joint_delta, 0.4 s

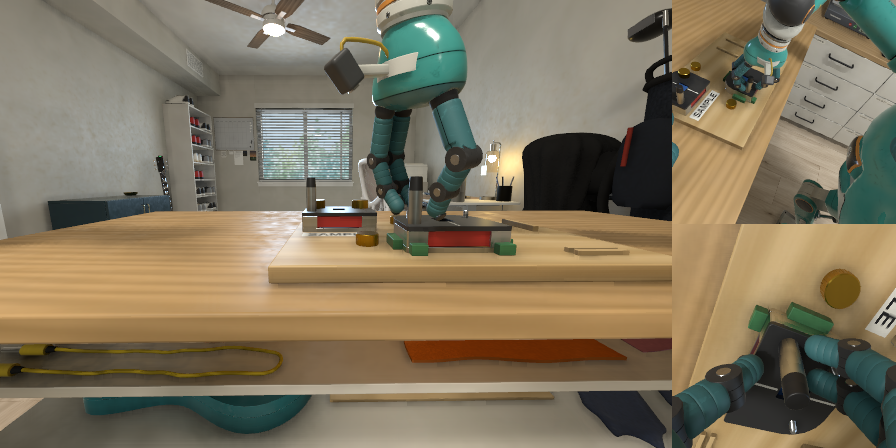R joints 131 44 -76 109 -85 96 -127, 457 -13 68, 17 -10 -98, 76 65 7, 25, tips 0 -21 146, 12 21 147, -12 21 146. L joints 33 82 67 120 -38 90 -79, 299 268 323, 29 -84 -46, -86 -44 27, 126, tips 0 75 145, 12 -74 147, -12 -74 147. Torso joints 329. Base. Camera 180 18 88, 97 19 -17, 19 -98 0

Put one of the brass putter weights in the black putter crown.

R514503511491517513493501t500500500i500500500m500500501
